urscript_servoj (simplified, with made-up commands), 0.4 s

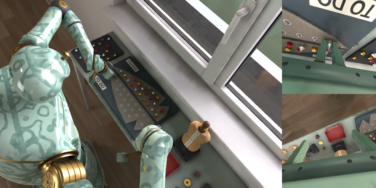R joints 147 71 -103 130 -106 130 -166, 342 -298 1094, 0 0 -100, 0 100 0, 110. L joints 102 57 -123 136 61 -87 130, 437 254 818, 48 10 -87, -19 98 1, 14. Torso joints 256. Base. Camera 202 -416 1847, 27 42 -87, 90 -44 7
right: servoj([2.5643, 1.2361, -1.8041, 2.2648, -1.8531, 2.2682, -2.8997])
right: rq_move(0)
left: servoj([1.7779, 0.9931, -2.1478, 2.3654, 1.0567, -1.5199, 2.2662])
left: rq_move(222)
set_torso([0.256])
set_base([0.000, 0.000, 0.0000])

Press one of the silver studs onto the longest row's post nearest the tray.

right: servoj([2.5634, 1.2361, -1.8044, 2.2647, -1.8533, 2.2674, -2.8994])
left: servoj([1.7872, 0.9968, -2.1400, 2.3702, 1.0740, -1.5259, 2.2602])
left: rq_move(255)
set_base([0.000, 0.000, -0.0003])
